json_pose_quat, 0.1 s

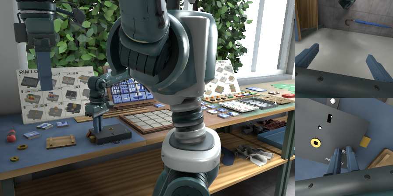R 375 -193 43, 1 -1 -100, 22 98 -1, 14. L 252 299 359, -1 -1 -100, -64 76 0, 110. Base. Camera -84 737 452, 24 -94 -25, -97 -25 2
{"right": {"position": [0.375, -0.193, 0.043], "rotation": [0.006, 0.111, 0.994, -0.003], "gripper": 0.014}, "left": {"position": [0.252, 0.299, 0.359], "rotation": [0.006, 0.343, -0.939, 0.002], "gripper": 0.110}, "base": [0.000, 0.000, 0.000]}

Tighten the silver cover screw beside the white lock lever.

{"right": {"position": [0.375, -0.193, 0.042], "rotation": [0.004, -0.123, 0.992, -0.005]}}
